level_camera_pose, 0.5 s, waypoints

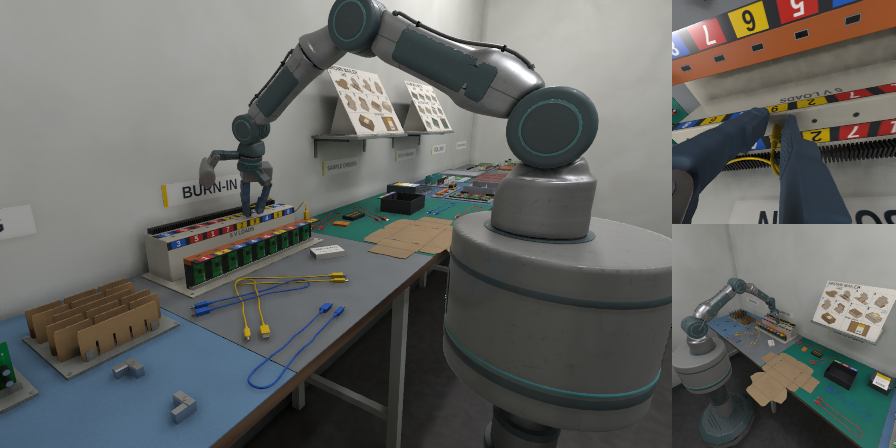R -257 249 1039, -15 96 24, -90 -3 -44, 20. Base. Camera 1177, 0 27 96, 100 0 0
R436562510485596524410497456020 B500500500

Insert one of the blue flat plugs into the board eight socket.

R444550497492597523415505448020
